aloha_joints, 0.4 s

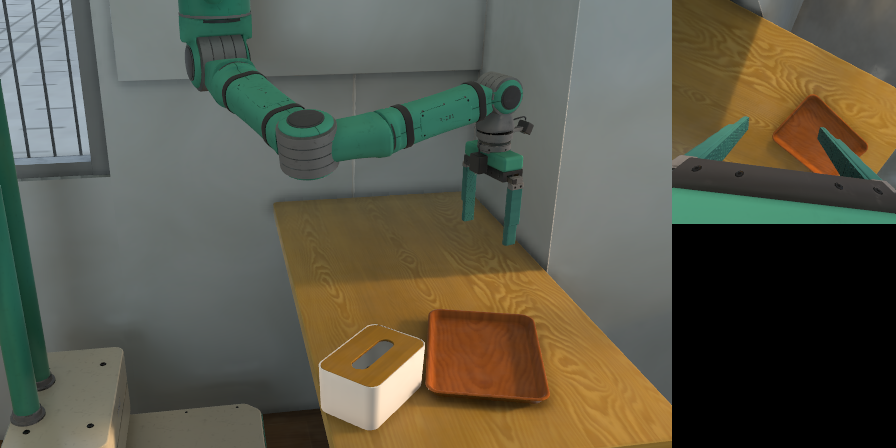R joints 76 79 -81 96 80 -99 2, 579 -323 200, 1 0 -100, 28 -96 0, 128. Camera 40 -1680 804, 15 91 -39, 99 -16 0
[1.326, 1.385, -1.419, 1.676, 1.398, -1.731, 0.038, 1.00]

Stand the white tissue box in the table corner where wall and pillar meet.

[1.519, 1.379, -1.441, 1.737, 1.407, -1.727, -0.238, 1.00]
